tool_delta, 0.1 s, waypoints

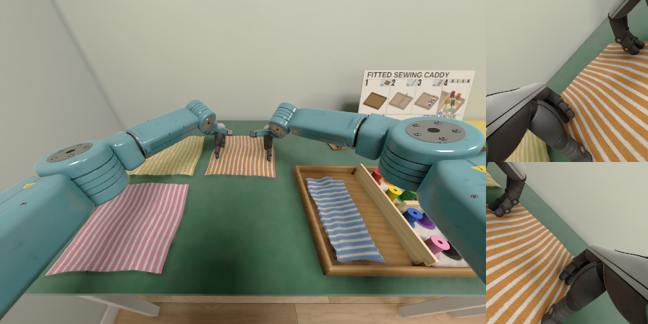R 101 404 531, 0 100 5, 1 -5 100, 56, tips 15 -13 123, 21 58 125, 4 59 125. L -93 403 544, 0 100 4, -13 4 -99, 56, tips 15 12 123, 21 -58 125, 4 -58 125. Base. Head 0 42. Camera 1199, 0 67 74, 100 0 0

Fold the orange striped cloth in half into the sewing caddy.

R500500502500500500501t500500500i500501500m500501500 L500500501500500500501t500500501i499500500m500500500 B500500500 E500502
